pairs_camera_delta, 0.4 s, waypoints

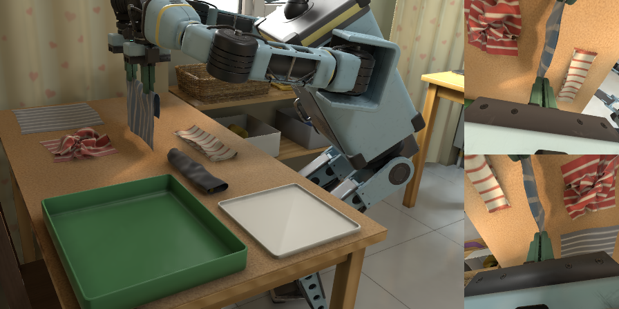R -289 -224 1326, -4 92 39, -86 17 -49, 2. L -222 -175 1227, -4 92 39, 85 -17 49, 2. Base. Camera 506, 5 -92 -40

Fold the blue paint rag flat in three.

R: position x=+0 y=+2 z=+1 grip=-1 | L: position x=+1 y=+2 z=+1 grip=+2
